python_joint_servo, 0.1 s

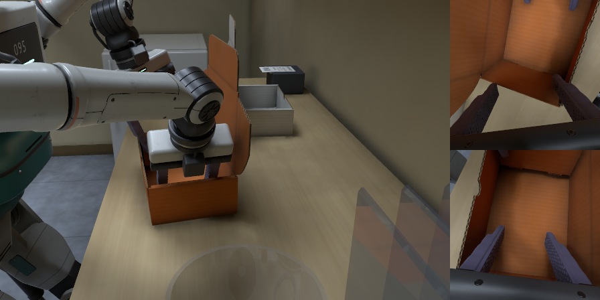R joints 106 45 -113 98 -52 61 -64, 450 -113 19, -11 49 -86, 97 22 0, 71. L joints 128 12 -112 114 -79 72 40, 406 33 75, 33 9 -94, -77 -55 -32, 95. Torso joints 273. Base. Camera 503 -768 401, 3 91 -41, 100 -3 0
right.servo_j([1.856, 0.794, -1.978, 1.711, -0.915, 1.067, -1.115])
right.gripper.move(0.071)
left.servo_j([2.228, 0.207, -1.948, 1.992, -1.379, 1.263, 0.695])
left.gripper.move(0.095)
torso.move(0.273)
base.move(0.000, 0.000, 0.000)

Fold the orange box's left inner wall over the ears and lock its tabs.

right.servo_j([1.841, 0.787, -1.988, 1.715, -0.927, 1.053, -1.119])
left.servo_j([2.204, 0.190, -1.948, 1.956, -1.367, 1.298, 0.517])
torso.move(0.272)
